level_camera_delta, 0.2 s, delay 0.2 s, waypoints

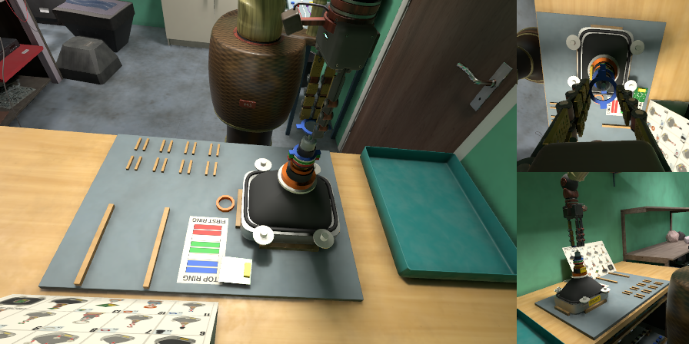R 138 305 407, 0 100 1, 11 1 -99, 42. Base. Camera 1400, 8 75 66, 99 -10 0

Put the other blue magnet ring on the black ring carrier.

R501524499500499499492 B501500500
